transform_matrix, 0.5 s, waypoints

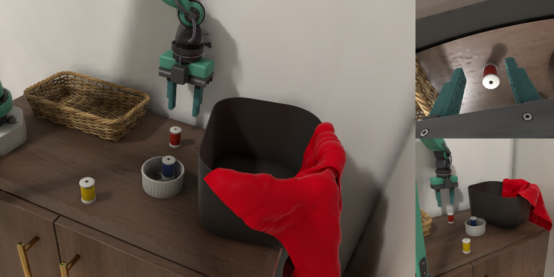R 435 -59 84, 0 0 -100, 78 -63 0, 50. Camera 232 -803 511, 28 78 -55, 96 -28 9
matrix: 0.629 0.777 0.000 0.435 0.777 -0.629 0.000 -0.059 0.000 0.000 -1.000 0.084; gripper: 0.050

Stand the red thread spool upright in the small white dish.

matrix: 0.629 0.777 0.003 0.422 0.777 -0.629 0.003 -0.077 0.004 0.000 -1.000 0.078; gripper: 0.047
